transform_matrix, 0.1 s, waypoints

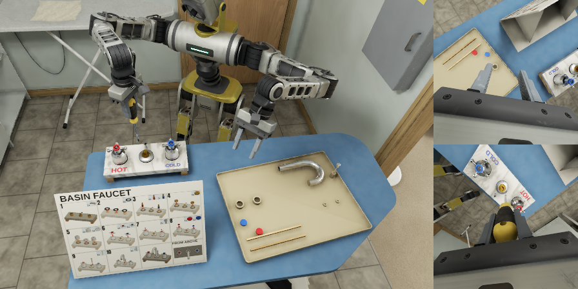R 507 -74 320, 0 0 -100, 100 -4 0, 31. L 498 319 297, 46 -11 -88, -24 -97 0, 50. Base. Camera 1108 427 1040, -61 -20 -76, -36 93 5
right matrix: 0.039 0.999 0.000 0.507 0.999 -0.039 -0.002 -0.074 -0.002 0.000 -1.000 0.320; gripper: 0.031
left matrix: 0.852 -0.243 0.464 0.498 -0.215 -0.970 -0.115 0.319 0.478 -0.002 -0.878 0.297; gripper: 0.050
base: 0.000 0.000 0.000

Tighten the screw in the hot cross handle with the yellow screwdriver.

right matrix: -0.567 0.824 0.000 0.526 0.824 0.567 -0.001 -0.104 -0.001 0.000 -1.000 0.323; gripper: 0.022
left matrix: 0.857 -0.240 0.457 0.498 -0.208 -0.971 -0.120 0.318 0.472 0.008 -0.881 0.297
